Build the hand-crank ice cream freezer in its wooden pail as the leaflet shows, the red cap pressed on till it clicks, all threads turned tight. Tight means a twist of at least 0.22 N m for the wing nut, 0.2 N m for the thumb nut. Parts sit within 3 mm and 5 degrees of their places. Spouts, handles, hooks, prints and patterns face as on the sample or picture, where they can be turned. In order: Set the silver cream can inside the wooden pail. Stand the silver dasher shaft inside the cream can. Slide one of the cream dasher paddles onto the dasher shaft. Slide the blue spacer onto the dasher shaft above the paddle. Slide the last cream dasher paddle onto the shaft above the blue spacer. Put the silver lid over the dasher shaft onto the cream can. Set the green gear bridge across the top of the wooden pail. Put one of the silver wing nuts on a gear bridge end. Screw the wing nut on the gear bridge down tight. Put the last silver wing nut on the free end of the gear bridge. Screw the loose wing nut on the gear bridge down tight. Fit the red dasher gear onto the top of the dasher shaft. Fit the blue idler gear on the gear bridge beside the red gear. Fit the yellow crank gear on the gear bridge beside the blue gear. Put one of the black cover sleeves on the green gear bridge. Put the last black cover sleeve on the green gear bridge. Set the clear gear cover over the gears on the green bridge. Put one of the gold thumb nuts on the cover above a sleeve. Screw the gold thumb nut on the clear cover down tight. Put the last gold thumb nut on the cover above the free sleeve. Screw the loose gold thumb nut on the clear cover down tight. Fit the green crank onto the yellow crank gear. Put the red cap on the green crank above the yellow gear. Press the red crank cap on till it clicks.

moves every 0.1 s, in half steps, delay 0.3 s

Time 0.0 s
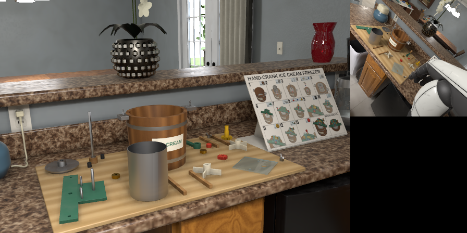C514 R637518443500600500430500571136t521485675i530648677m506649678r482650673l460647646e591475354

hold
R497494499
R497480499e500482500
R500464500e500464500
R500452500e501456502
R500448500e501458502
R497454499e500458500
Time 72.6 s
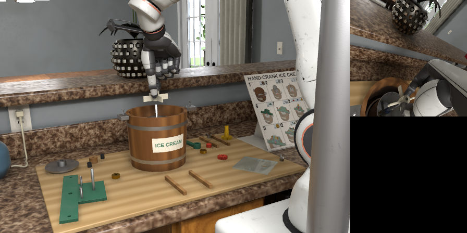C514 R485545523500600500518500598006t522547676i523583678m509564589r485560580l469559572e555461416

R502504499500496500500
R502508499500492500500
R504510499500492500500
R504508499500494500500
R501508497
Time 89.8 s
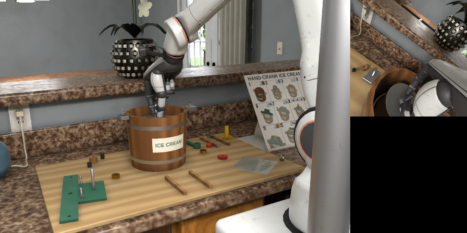C514 R485562522498600499455500589010t521545677i522589678m509564590r485560580l469560572e560460416

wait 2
Rt500511497i502489497m500500499
Rt500504499i501496499m500500499
Rt500499500i500501500m500500501
Rt500499500m500500501
R504500499t500498500i499502500
Rt500498500i500502500
Rt500494500i500506500m500499502r500499502l500499502
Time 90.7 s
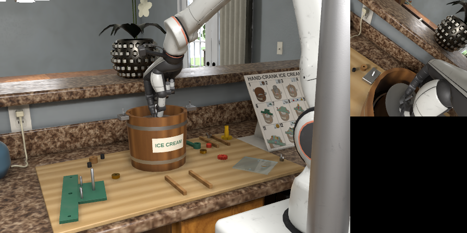C514 R485562522498600499455500589013t522543677i522590678m509564590r485560580l469560572e560460416

Rt500491500i500508500m500499507r500498506
Rt500491500i500508500m500499506r500499505l501497507
Ri500506500m500496507r500498509l502496506
Rt500497500m499499508l501498507
R502498499t499500500i500501500m499500509r500499507l501499506
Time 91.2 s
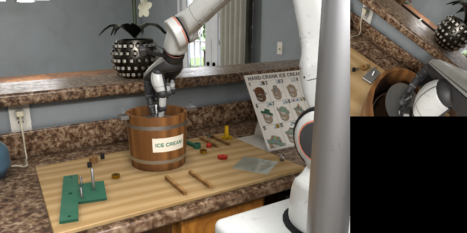C514 R485562522498600499455500589024t522535677i522598678m510562595r486558585l469558575e561460416

Rt500504500i500498500m499502505
Rt501511499i501491499m500501499r500501499l501501500
Rt501516497i501486497m500500495r500500496l501501496
Rt501514497i501486497r500500496
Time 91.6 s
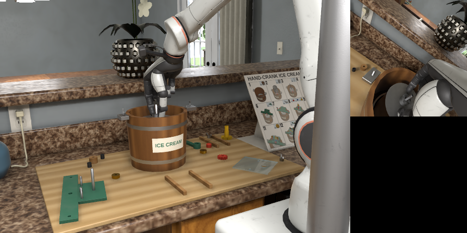C514 R485562522498600499455500589024t521535677i522600678m509561604r486557593l470555584e560460416

Rt499493501i498504501m500500503r500500503l500500502
Rt499489502i498508502m500500503r500500503l500500503
R502496499t499488502i498509502m500500503r500500503
Rt500496501i500502501m500501503r500500501l500499502
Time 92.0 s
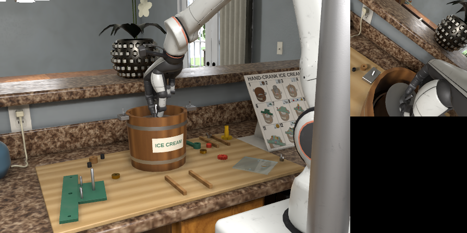C514 R485562522498600499455500589011t522544675i522591676m509561601r486557590l470556581e560460416

Rt500501500
Ri500498500
hold
hold
